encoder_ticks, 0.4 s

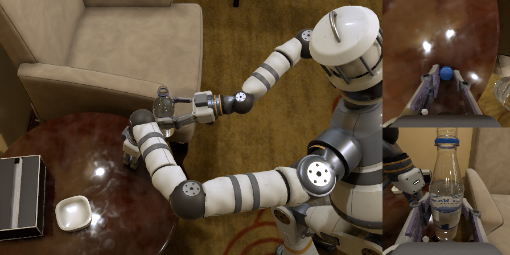R joints 120 -8 76 83 0 43 -83, 528 273 693, 66 72 -22, 74 -68 -1, 60. L joints 143 64 63 90 -91 -70 42, 518 409 603, 19 6 -98, 30 -95 0, 30. Torso joints 221. Camera -56 773 1831, 37 -39 -85, -70 -72 3
3414,1959,2909,2992,2043,2542,1108,60,3672,2779,2769,3068,1018,1250,2531,30,221

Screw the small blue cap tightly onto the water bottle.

3415,1960,2909,2995,2042,2543,1108,50,3693,2777,2770,3077,1018,1223,2585,23,221
